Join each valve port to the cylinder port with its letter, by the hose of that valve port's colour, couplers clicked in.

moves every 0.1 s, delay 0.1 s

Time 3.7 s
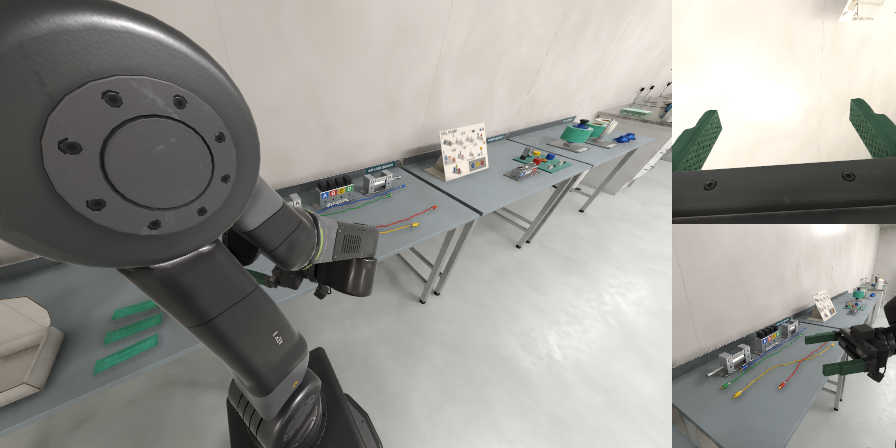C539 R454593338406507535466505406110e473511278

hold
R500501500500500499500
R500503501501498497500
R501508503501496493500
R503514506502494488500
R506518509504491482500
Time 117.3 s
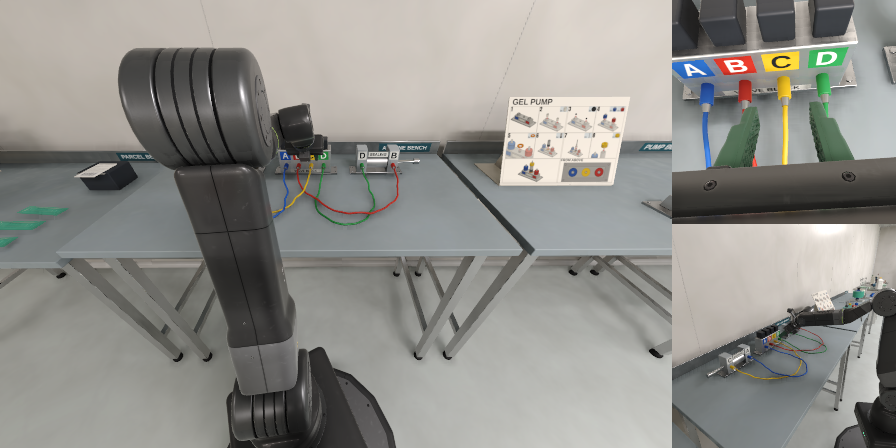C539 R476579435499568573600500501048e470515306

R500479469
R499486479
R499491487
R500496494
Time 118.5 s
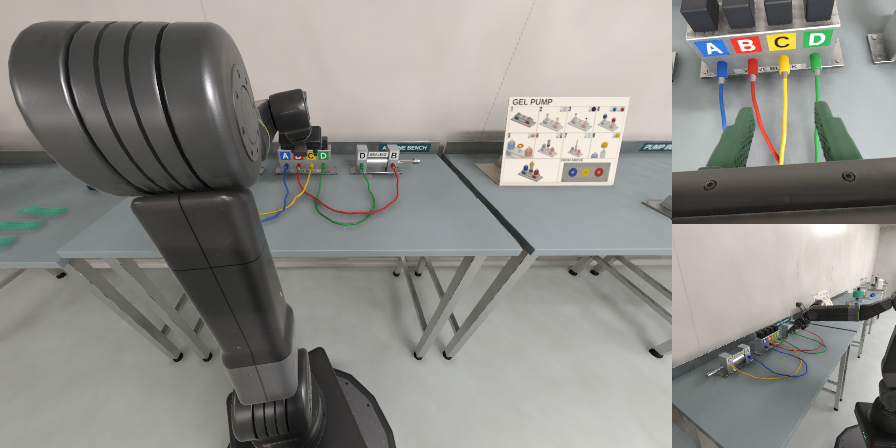C539 R475571423499568573600500501051e472512290

hold
hold
hold
hold
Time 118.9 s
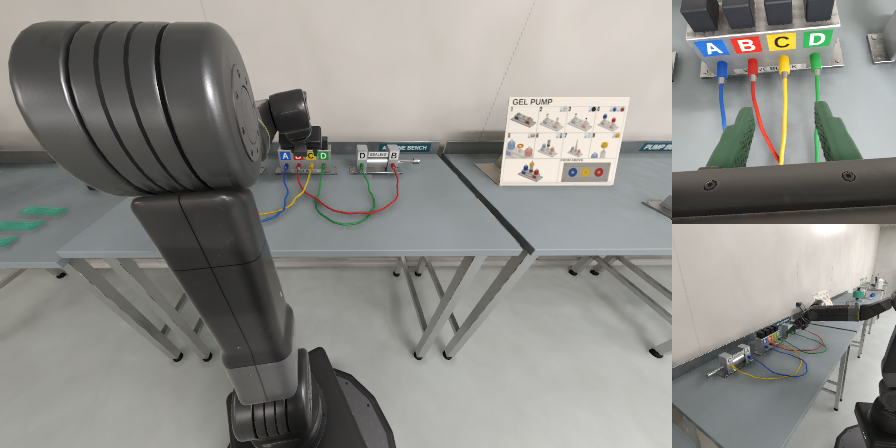C539 R475571423499568573600500501051e472512290

done
